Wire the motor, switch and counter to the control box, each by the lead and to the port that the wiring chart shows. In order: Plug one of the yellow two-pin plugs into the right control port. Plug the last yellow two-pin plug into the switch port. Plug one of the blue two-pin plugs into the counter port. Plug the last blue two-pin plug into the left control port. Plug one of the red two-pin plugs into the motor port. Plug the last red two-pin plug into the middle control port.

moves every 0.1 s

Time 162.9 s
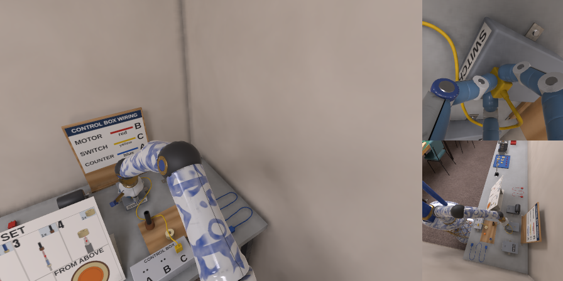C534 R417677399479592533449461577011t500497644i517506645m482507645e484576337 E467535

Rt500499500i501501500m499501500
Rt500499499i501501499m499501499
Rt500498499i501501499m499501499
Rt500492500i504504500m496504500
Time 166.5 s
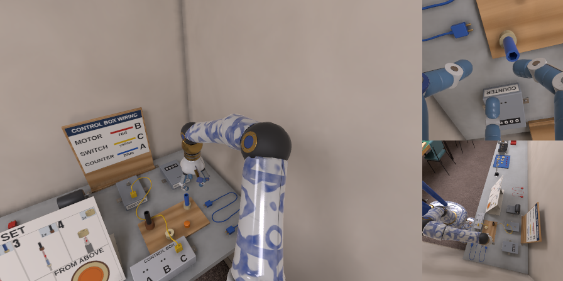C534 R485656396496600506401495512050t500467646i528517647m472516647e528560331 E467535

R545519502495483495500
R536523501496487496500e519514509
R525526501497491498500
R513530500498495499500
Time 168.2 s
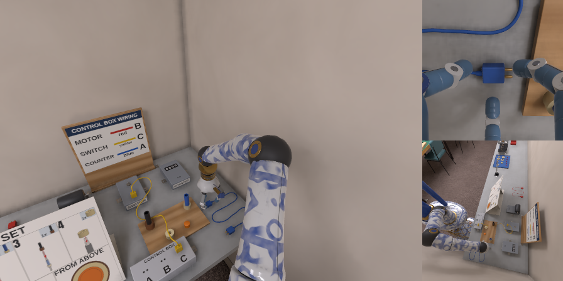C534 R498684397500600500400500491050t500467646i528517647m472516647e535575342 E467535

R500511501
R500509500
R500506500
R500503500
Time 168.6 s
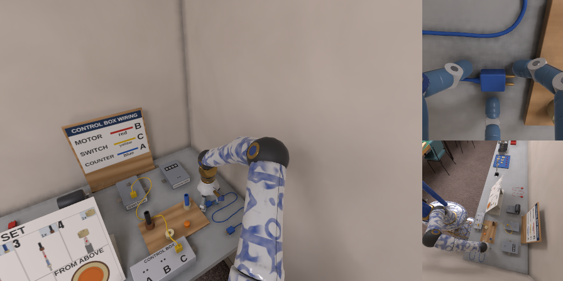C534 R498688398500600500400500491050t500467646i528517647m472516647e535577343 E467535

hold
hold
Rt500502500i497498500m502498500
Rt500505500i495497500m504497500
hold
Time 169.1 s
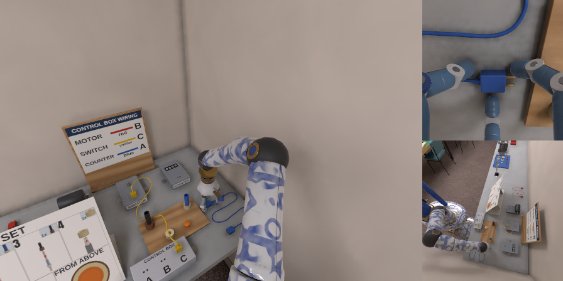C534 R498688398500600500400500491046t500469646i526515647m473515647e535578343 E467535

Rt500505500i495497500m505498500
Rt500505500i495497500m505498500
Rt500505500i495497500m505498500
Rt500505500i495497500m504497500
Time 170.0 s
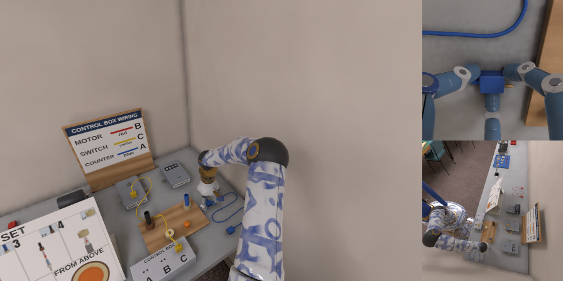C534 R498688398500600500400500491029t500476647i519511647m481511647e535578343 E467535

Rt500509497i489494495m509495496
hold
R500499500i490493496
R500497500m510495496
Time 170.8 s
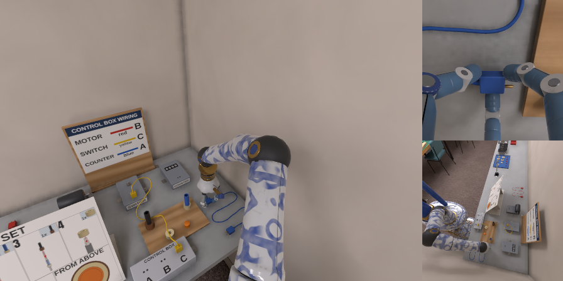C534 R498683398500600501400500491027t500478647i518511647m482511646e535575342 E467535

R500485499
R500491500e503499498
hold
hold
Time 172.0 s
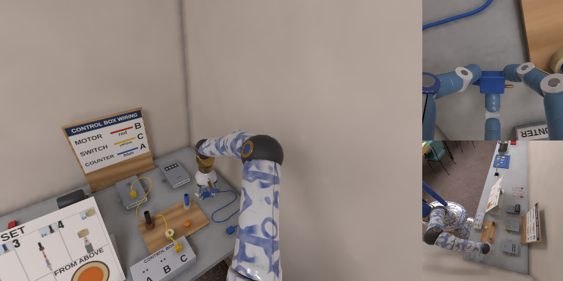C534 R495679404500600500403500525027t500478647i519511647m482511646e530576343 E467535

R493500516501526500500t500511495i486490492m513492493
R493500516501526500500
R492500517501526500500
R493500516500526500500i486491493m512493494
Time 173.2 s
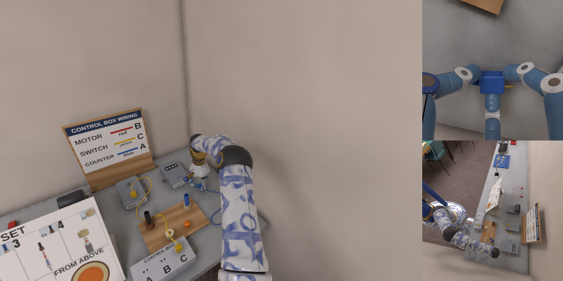C534 R488686420500600499460501591027t500477646i519510647m482510646e516590352 E467535

R500509500
R500505500
R500503500
hold
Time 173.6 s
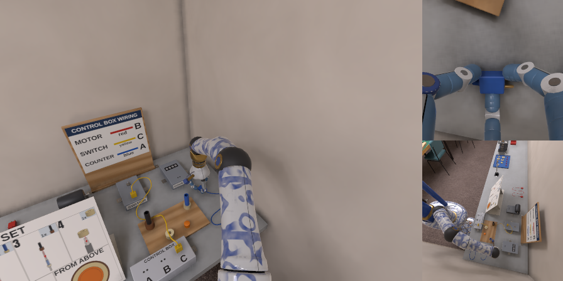C534 R489688420500600499460501592027t500477646i519510647m482510646e516591352 E467535

hold
hold
R500500500t500504498i495496498m504497498
Rt500501500i499500500m501500500
Rt500499500i501500500m499500500
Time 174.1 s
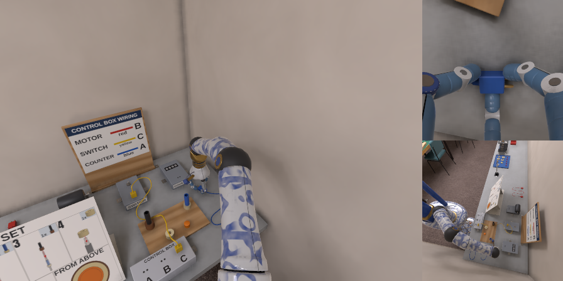C534 R489689420500600499460501592029t500476647i519511647m481511646e516591352 E467535

Rt500498500i501501500m499501500
Rt500498500i502501500m498501500
Rt500497500i502501500m498501500
Rt500492500i508505500m492504500
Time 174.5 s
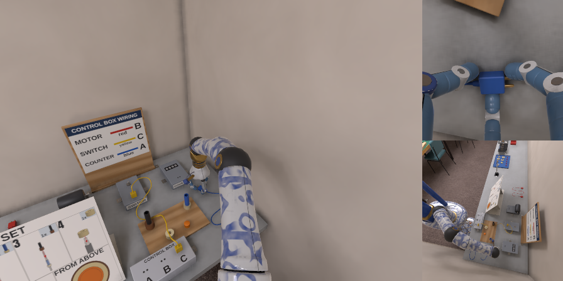C534 R489689420500600499460501592034t500473647i522512647m479512647e516591352 E467535

Rt500491500i509506500m491506500
Rm492505500
hold
hold
hold
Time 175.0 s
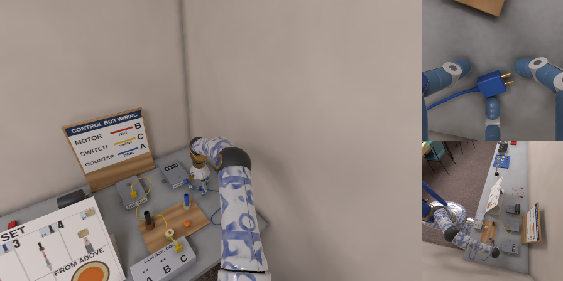C534 R489689420500600499460501592053t500465647i530517647m470517647e516591352 E467535

R500497500
R500492500
R500485500
R500477500
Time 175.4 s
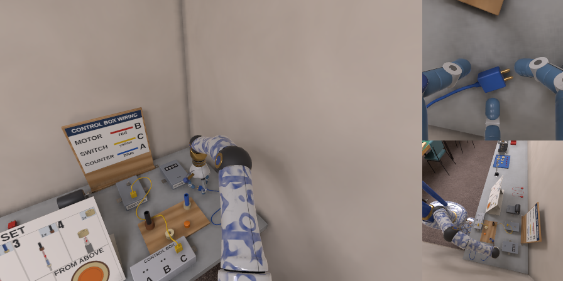C534 R489685420500600500460500592053t500465647i530518647m470517647e516590351 E467535

R500476500
R500482499
R500489500
hold
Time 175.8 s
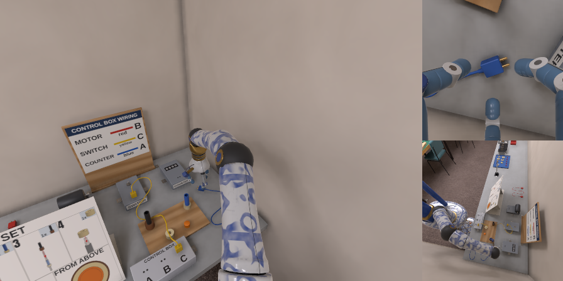C534 R489678420500600500460500591053t500465647i530518647m470517647e516586350 E467535

hold
hold
R500495500t500502500i499499500m501499500
R500490500t500504499i494496498m505497499
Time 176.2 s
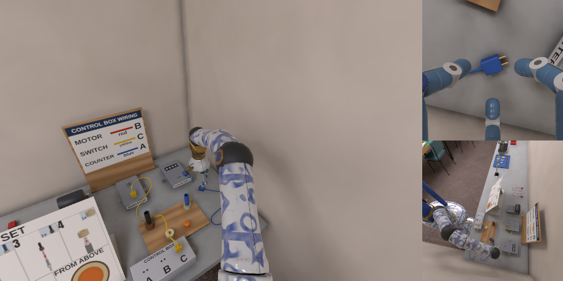C534 R488676420500600500460501591052t500466647i530517647m470517647e516585350 E467535

R500486499502502502500t500502500i497498500m502499500
R501484499503504505500t500502499i497498499m502499499
R502485498505507509500t500506499i493496498m507496498
R503489498507509512500t500501500i498499500m501499500
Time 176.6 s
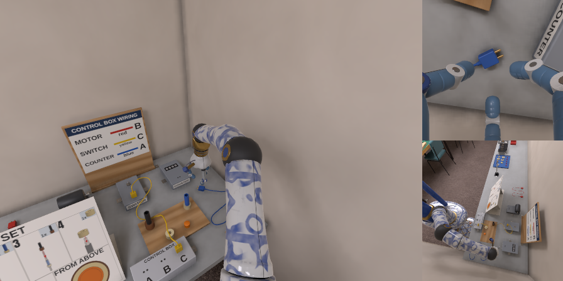C534 R488670420491599506467491594040t500471646i524514645m476514645e520579346 E467535

R503494498508512516500t500504499i494497498m506497498
R503500498508513519500t500498501i503502501m497502501
R504502498508514520500
R504503497507514521500
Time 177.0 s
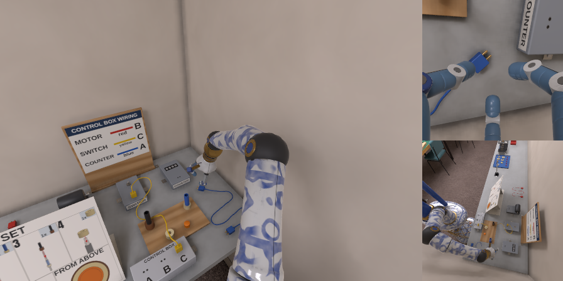C534 R489669419469593521491475596043t500470646i525514646m475515646e533573340 E467535

R503504497506513521500
R503508498505511520500
R502513498504508516500
R502518499503506512500
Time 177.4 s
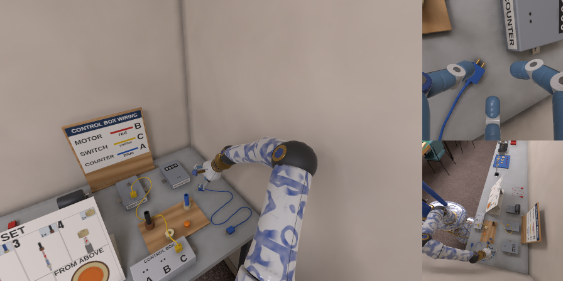C534 R489673419451581533512469594044t500470647i526515646m474515646e548576337 E467535

R501522499502504507500
R501522499501502504500
R500517499
R500511500
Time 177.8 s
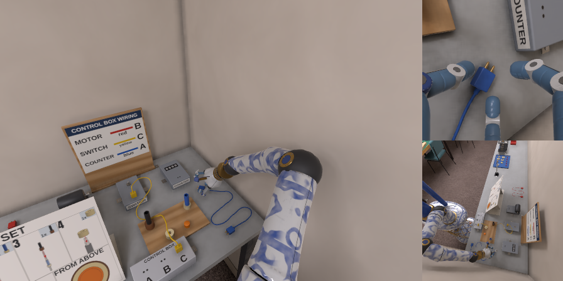C534 R489681419447577535516468593044t500470647i526515646m474515646e554584339 E467535

R500506500
hold
R500500500
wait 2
R500500502
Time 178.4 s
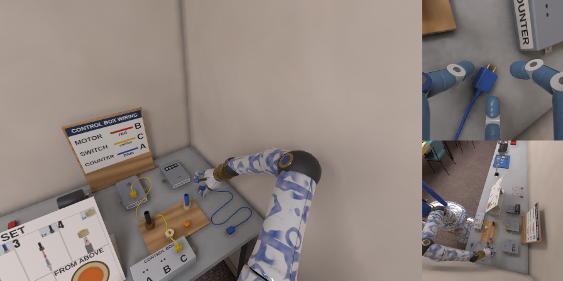C534 R489682419447577535516468593044t500470647i526515646m474515646e554585340 E467535

R499500504500499500500
R499502505
R499505505
R500508504500500499500
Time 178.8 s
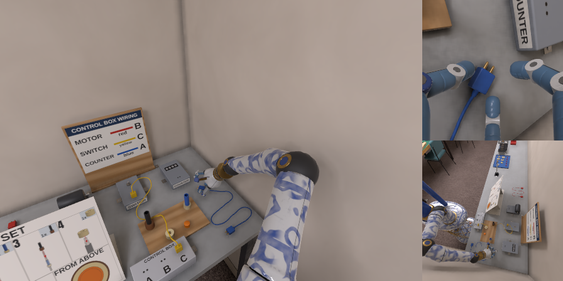C534 R489683421447577535515468594044t500470647i526515646m474515646e553587341 E467535

R500509502
R500510500
R500510500
R500508500
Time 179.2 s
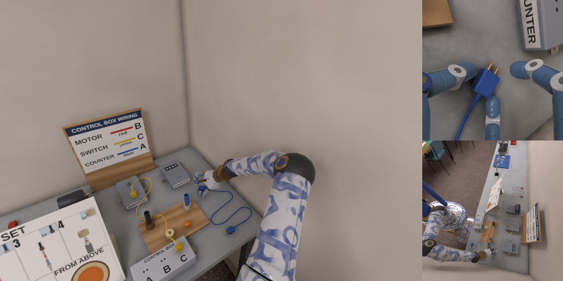C534 R489686421447578535515469594043t500471646i526515646m474516646e553589343 E467535

R501508501
R501508502t500496502m499499501
Rt500495502m498498501
Rt500494503
Rt500493503m497498502
Rt500497502i499499500m499497501
Rt500501502i497498501m502496501
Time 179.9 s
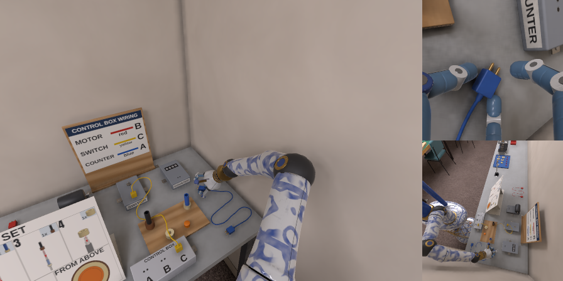C534 R489686421447578534515469594041t500473645i526515646m476516646e553589343 E467535

Rm503496500
Rt500502501i496498500m503496500
Rt500501502i495497500m502496501
Rt500498502i495497500m498499501
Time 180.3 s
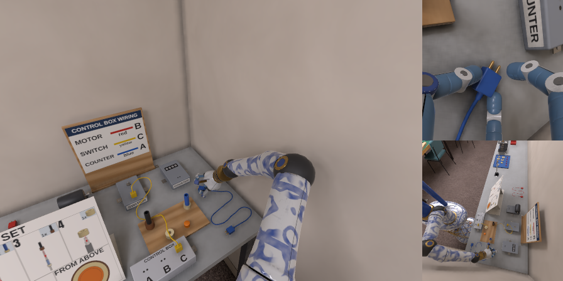C534 R489687421447578534515469594030t500479645i522513647m481514646e553589343 E467535

Rt500495502i495497500
Ri495497499
Ri495497500
Ri495497500
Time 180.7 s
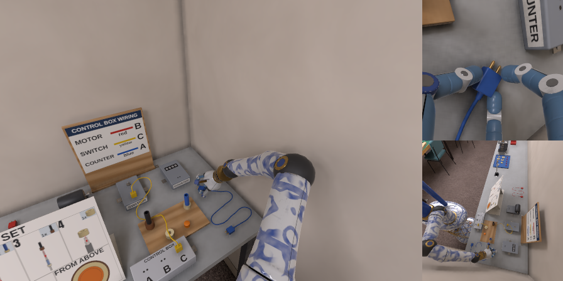C534 R489687421448578535515469594026t500479645i516509647m481514646e553589343 E467535

hold
Ri495497500
Ri495497500
Ri495497500
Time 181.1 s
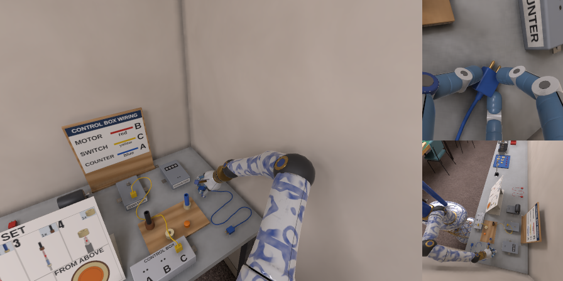C534 R489687421448578535515469594022t500479645i511506647m481514646e553589343 E467535

Ri495497500
Rt500497502i498499499m499498500
Rt500501500i493496495m504495498
Rt500505499i489494492m510492496
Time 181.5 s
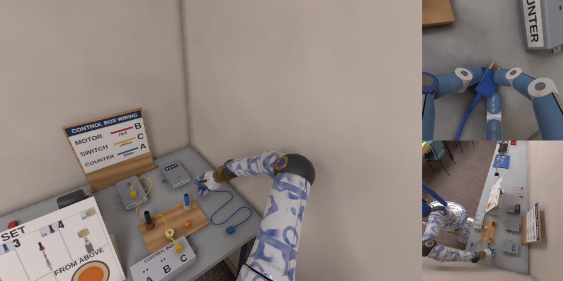C534 R489687421448578535515469594020t500479645i509505647m481513646e553589343 E467535

Rt500507498i486492491m512491494
Ri488492492
hold
R500503501m509492495
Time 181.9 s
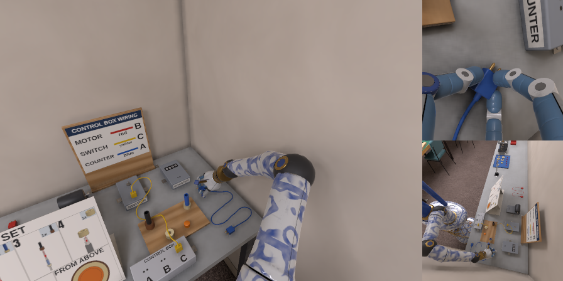C534 R489687421447578534515469594017t500480644i507505646m483512645e553590343 E467535

R500500501
R500496501
R500490501t500507497i491492494m508493496e502496497
R499482500t500507497i497496498m505495498
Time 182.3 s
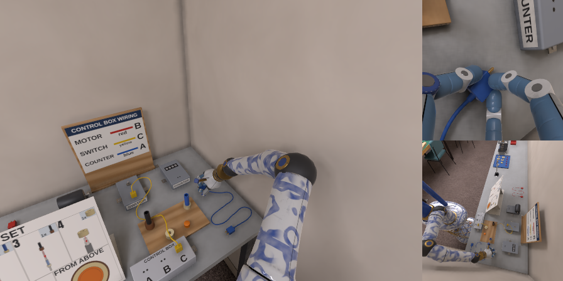C534 R489684421448578535515468594012t500479645i503501643m485511644e553588342 E467535

R500479500t500506497i501498500m502496499
R499481500i502500501m502495499
R500486500t500505498m503494498
R500493500t500506498i500500501m504493497
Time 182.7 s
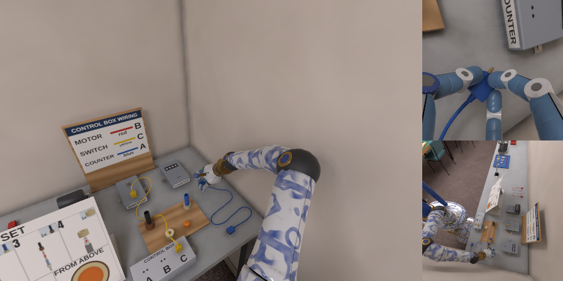C534 R489677421448578535515468594014t500480645i504501644m484512645e553583340 E467535

hold
R500500500t500504499i497500499m502494499
Rt500505498i495499497m503493498
Rt500506498i495498497m504493498
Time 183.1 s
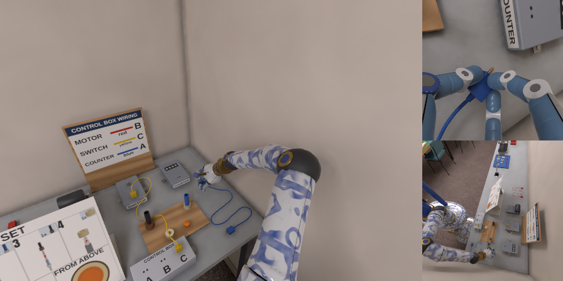C534 R489677421448578535515468594013t500480645i503501644m483511646e553583339 E467535

R500503500499504500500t500504498i498500499m503495498
R499507500499508500500t500505498i497499498m505494497
R498512501500514500500t500506498i497498498m506494497
R498516501500519500500
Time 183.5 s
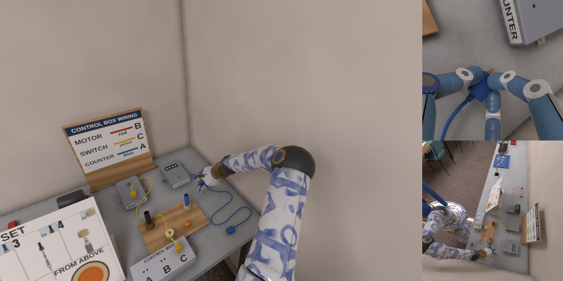C534 R489681422453578541529469591013t500480645i502501644m483511646e549581340 E467535

R498516500501519500500i496497497
R499514500501516500500t500507497i495496496m508493496
R500510500501510500500t500509496i494495495m509492495
R500506500t500507497i495496496m507494496
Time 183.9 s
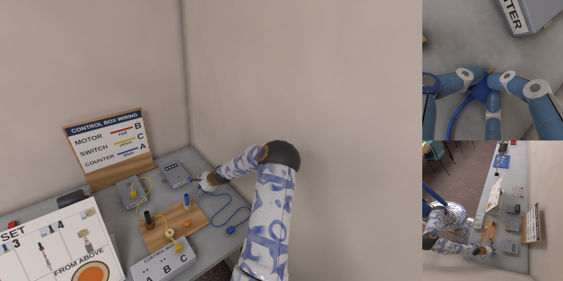C534 R488686422461577550546469583012t500480645i503501644m483511645e541579342 E467535

R500503500t500502499i498499499m502498499
Rt500499500i500501500m499500500
Rt500499500i501501500m498500500
Rt500498500i502502500m497501500
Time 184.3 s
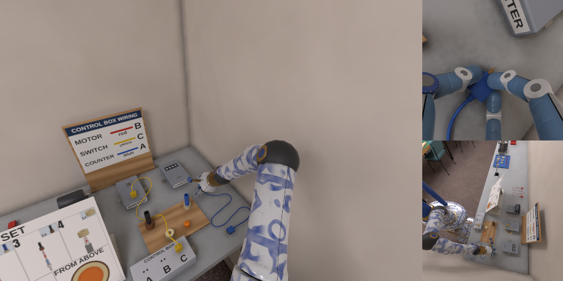C534 R488687422462578550546469583015t500478645i503501644m482512645e541579342 E467535

Rt500497500i503502500m497501500
Rt500494500i508505501m494503500
Rt500489501i520512502m491504501
Rt500487501i521513502
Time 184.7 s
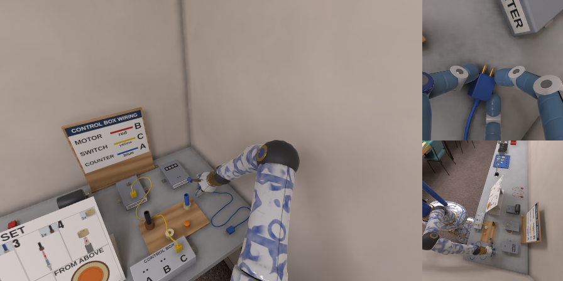C534 R488687422462577550546469583032t500473645i515508645m476515646e541579342 E467535

Rt500487502i516510502m495501501
Rt500488502
Rt500495502m499499501
Rt500499501i497499499m502498499
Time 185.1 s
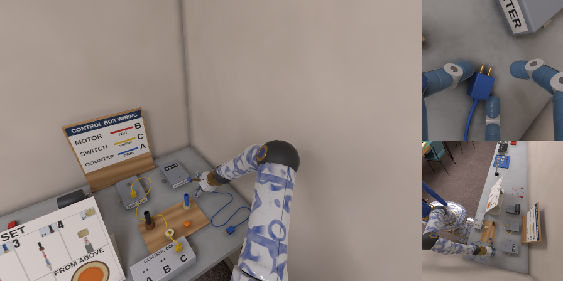C534 R488686422462577550546469583045t500469645i526515646m474516646e541579342 E467535

Rt500504500i491495498m508495498
Rt500508498i486492495m513492495
Rt500508498m512493495
Rt500497502i508504502m494503502
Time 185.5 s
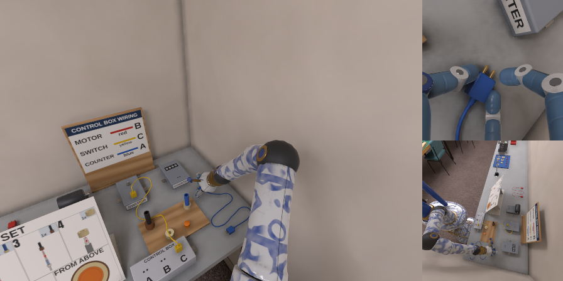C534 R488687422462578550546469583023t500475644i514508642m484510643e541579342 E467535

Rt500493503i512507504m488506504
Rt500492504m486507505
R499498499t500492503m494503502
R499496497
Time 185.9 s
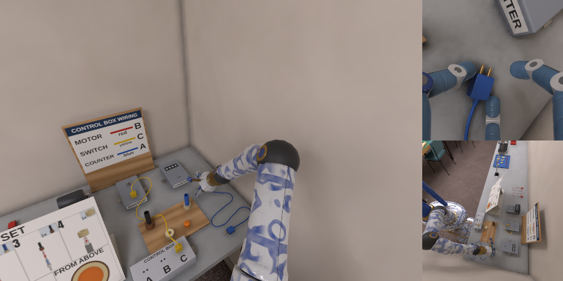C534 R488686422462578550546469583045t500470647i526515646m473516647e541579342 E467535

R498491496t500494501
R497487495t500496501m501500499
R498488496t500502499m501499499
R498492497t500504499
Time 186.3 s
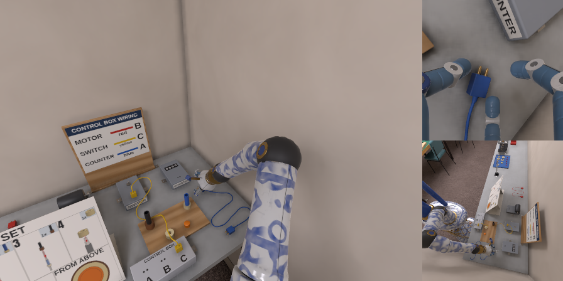C534 R488682420462578550546469583047t500466648i526515646m473515646e540575340 E467535

R499496499
hold
hold
R501498500500499500500
R502497499500497500500
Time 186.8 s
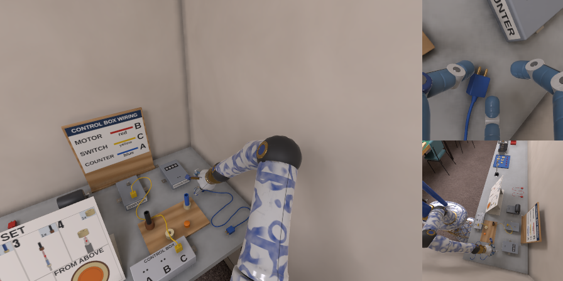C534 R487681419462578550546469583045t500469647i526515646m473515646e540574339 E467535

R503496498500493500500
R503497497500488501500
R505500497501484502500
R507501497502483502500
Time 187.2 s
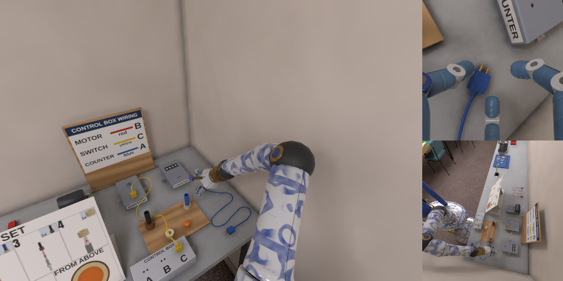C534 R488680418453577544532468589045t500469647i526515646m473515646e549578338 E467535

R507503498502485502500
R504504498501488502500
R502504498501493502500
R501504499
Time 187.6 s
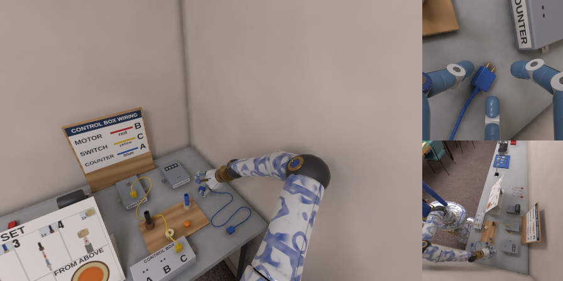C534 R490680417445575537518467593045t500469647i526515646m473515646e559587338 E467535

R500502499500499501500
hold
R500500500
hold
hold
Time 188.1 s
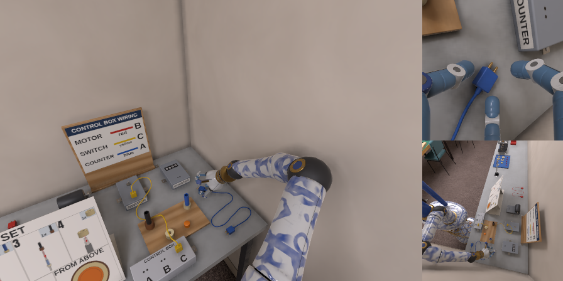C534 R490681417444574537517467593045t500469647i526515646m473515646e560588338 E467535

R500501503
R500502505
R499505506500499499500
R499508506
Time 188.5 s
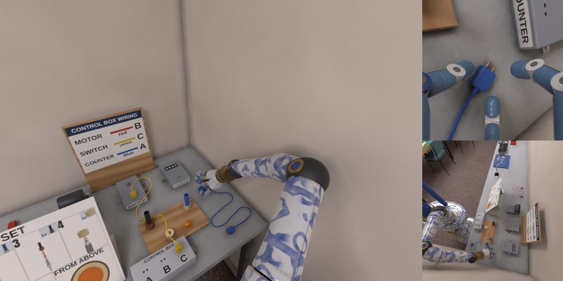C534 R490682419444574536516467593045t500469647i526515646m473515646e559589339 E467535

R500510504
R500511501
R500509500
R500507500
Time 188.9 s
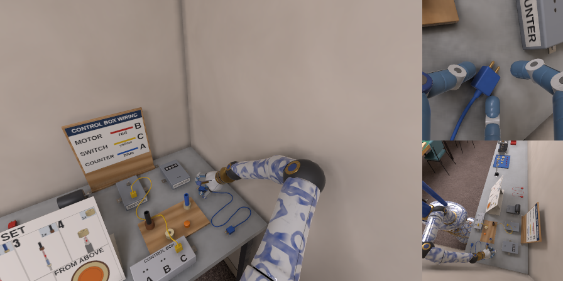C534 R490686420444575536516467593044t500471646i526515646m474515646e559592341 E467535

R500507501
Rt500497501m499499501
Rt500496502
Rt500495502
Rt500499502i498499500m500498501
Rt500502501i496498500m503497500
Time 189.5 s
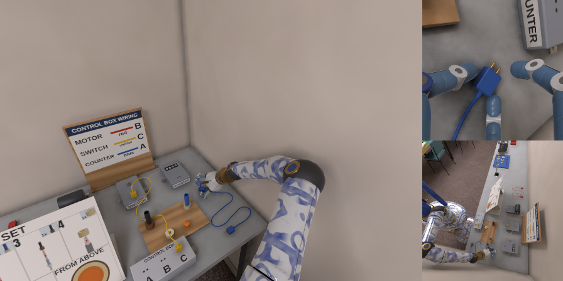C534 R490686420444575536516467593041t500473646i526515646m476516646e559592341 E467535

hold
Rt500502501i496498500m503496500
Rt500502501i496498500m502497500
Rm502497501
